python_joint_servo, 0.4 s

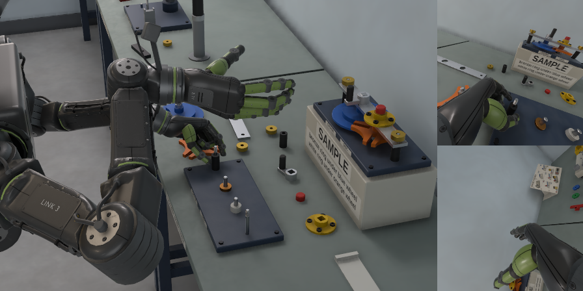R joints 102 61 -69 137 -147 93 -5, 489 -224 482, 90 44 4, 43 -88 -21, 96, tips 15 -12 123, 21 106 124, 4 106 125, -13 107 122, -28 104 102. L joints 7 38 -20 118 19 -48 87, 508 174 53, 40 -68 -62, -87 -50 -1, 19, tips 15 -23 124, 15 -71 126, 7 -44 71, -10 -40 63, -21 -39 56. Torso joints 410. Base. Camera 143 -1241 1027, 22 81 -54, 96 -26 -1
right.servo_j([1.787, 1.059, -1.205, 2.382, -2.563, 1.622, -0.091])
right.gripper.move(0.096)
right.move_thumb(0.015, -0.012, 0.123)
right.move_index(0.021, 0.106, 0.124)
right.move_middle(0.004, 0.106, 0.125)
right.move_ring(-0.013, 0.107, 0.122)
right.move_little(-0.028, 0.104, 0.102)
left.servo_j([0.116, 0.662, -0.357, 2.051, 0.333, -0.833, 1.521])
left.gripper.move(0.019)
left.move_thumb(0.015, -0.023, 0.124)
left.move_index(0.015, -0.071, 0.126)
left.move_middle(0.007, -0.044, 0.071)
left.move_ring(-0.010, -0.040, 0.063)
left.move_little(-0.021, -0.039, 0.056)
torso.move(0.410)
base.move(0.000, 0.000, 0.000)

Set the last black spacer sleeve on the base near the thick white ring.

right.servo_j([1.784, 1.060, -1.207, 2.384, -2.567, 1.621, -0.089])
left.servo_j([0.279, 0.612, -0.334, 2.034, 0.306, -1.015, 1.585])
left.gripper.move(0.021)
left.move_thumb(0.015, -0.021, 0.125)
left.move_index(0.015, -0.072, 0.126)
left.move_middle(0.006, -0.043, 0.074)
left.move_ring(-0.010, -0.040, 0.066)
left.move_little(-0.021, -0.040, 0.058)
torso.move(0.411)
